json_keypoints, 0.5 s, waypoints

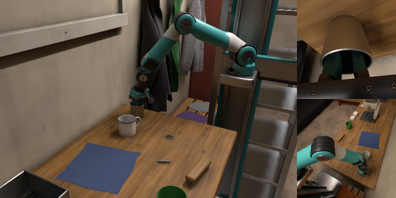R 499 -557 63, -5 -21 -98, 97 -25 0, 21. Camera 1586 52 671, -81 -41 -42, -45 89 2
{"arm": {"points": [505.2, -532.3, 179.8, 479.4, -552.1, 62.5, 518.6, -562.4, 62.7]}}

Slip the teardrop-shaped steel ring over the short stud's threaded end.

{"arm": {"points": [510.9, -525.6, 209.7, 483.5, -545.2, 92.8, 523.2, -553.2, 91.8]}}
